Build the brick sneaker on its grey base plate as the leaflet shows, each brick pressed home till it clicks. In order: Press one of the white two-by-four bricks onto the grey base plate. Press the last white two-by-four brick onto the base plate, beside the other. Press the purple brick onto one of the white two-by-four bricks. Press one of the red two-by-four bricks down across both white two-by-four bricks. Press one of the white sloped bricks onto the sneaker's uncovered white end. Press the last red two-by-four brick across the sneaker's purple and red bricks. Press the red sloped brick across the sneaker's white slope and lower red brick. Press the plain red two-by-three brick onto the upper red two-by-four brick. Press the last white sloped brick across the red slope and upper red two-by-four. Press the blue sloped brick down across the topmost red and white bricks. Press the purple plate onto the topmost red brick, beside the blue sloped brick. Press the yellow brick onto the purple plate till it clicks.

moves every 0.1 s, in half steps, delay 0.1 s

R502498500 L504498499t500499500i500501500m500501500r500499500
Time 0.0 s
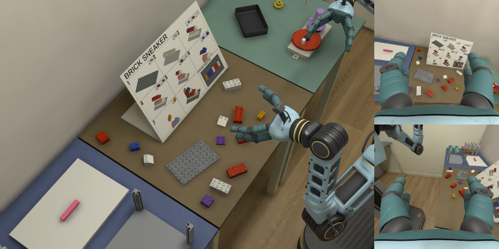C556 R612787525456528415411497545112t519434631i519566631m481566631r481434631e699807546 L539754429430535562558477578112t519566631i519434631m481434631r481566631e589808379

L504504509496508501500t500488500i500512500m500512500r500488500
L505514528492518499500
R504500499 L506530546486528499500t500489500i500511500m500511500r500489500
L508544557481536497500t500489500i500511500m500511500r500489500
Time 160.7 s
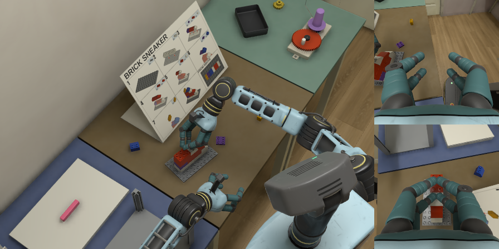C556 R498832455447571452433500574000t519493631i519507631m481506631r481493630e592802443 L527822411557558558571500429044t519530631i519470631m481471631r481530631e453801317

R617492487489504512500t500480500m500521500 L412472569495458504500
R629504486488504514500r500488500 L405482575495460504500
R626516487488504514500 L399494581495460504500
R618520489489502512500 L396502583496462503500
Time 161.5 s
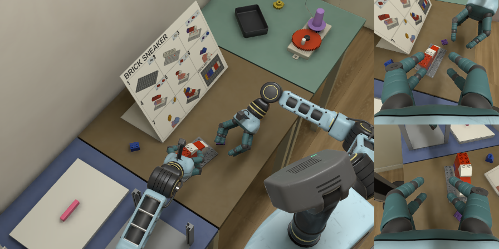C556 R530833453437559449436500577045t519469631i519531631m481530631r481470631e627803437 L496817437527564572594500465044t519530631i519470631m481471631r481530631e453798327

L395524581495466502500
L396528579496466503500
L399532578496464503500
L401538577495464502500
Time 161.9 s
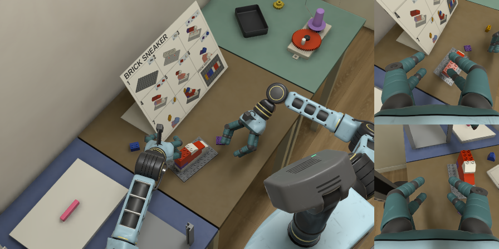C556 R533834453437557448436500577044t519470631i519530631m481530631r481470631e630803436 L478821451513566574599499484044t519530631i519470631m481471631r481530631e455797336

L405548575495464502500
L407558571495464502500
L415570564495464502500
L424578555495466502500
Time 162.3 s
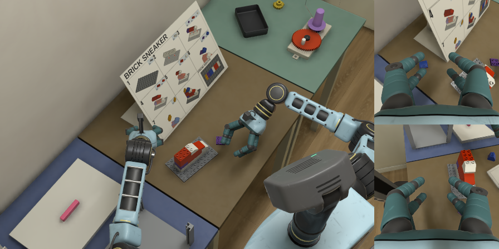C556 R533834453437557448436500577044t519470631i519530631m481530631r481470631e630803436 L462828464498569573600499503044t519530631i519470631m481471631r481530631e461795347

L443580540496472503500
L462572525496478503500
L478548511499486502500
L490526502
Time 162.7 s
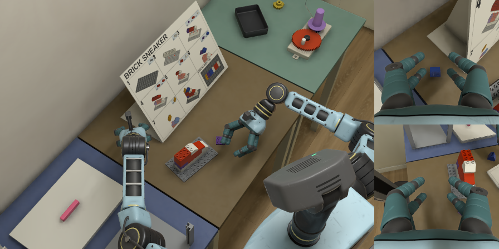C556 R533834453437557448436500577044t519470631i519530631m481530631r481470631e630803436 L451841472486571569598499520044t519530631i519470631m481471631r481530631e470793358

hold
hold
hold
hold
